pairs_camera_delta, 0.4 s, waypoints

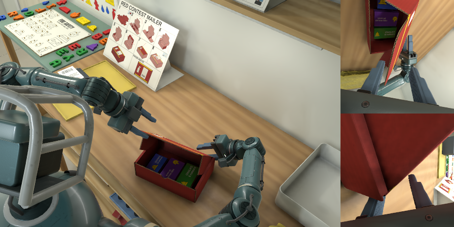R 123 143 1227, -72 14 68, -50 -78 -38, 40. L -68 42 1004, 60 47 65, 41 -88 25, 44. Base. Camera 997, 0 -72 -69

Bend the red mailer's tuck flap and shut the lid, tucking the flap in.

R: position x=-1 y=+1 z=-3 | L: position x=+8 y=+24 z=+14 rotation rx=+3.4 ry=+1.4 rz=-1.5 grip=-22 | base forward=+0 left=+0 turn_left=+0.0
